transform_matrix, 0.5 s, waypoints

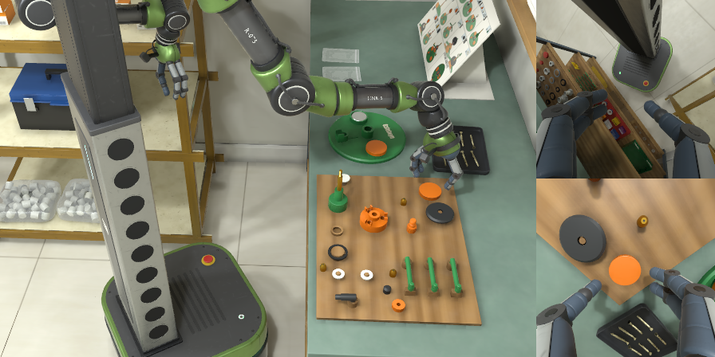R 592 -399 915, -1 2 -100, -41 91 2, 66, tips 0 -42 145, 12 41 147, -12 40 146. L 118 190 962, -10 -39 -92, -24 90 -36, 50, tips 0 34 145, 12 -33 146, -12 -33 146. Base. Camera -351 -1330 2118, 33 64 -69, 89 -46 -1
right matrix: -0.911 -0.412 -0.011 0.592 -0.412 0.911 0.019 -0.399 0.002 0.022 -1.000 0.915; gripper: 0.066; thumb: 0.000 -0.042 0.145; index: 0.012 0.041 0.147; middle: -0.012 0.040 0.146
left matrix: -0.966 -0.241 -0.096 0.118 -0.186 0.901 -0.392 0.190 0.181 -0.360 -0.915 0.962; gripper: 0.050; thumb: 0.000 0.034 0.145; index: 0.012 -0.033 0.146; middle: -0.012 -0.033 0.146
base: 0.000 0.000 0.000

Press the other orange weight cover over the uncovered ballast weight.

right matrix: -0.912 -0.411 -0.014 0.591 -0.411 0.911 0.023 -0.400 0.003 0.027 -1.000 0.880
left matrix: -0.966 -0.242 -0.092 0.117 -0.188 0.901 -0.391 0.190 0.178 -0.361 -0.916 0.962; thumb: 0.000 0.034 0.146
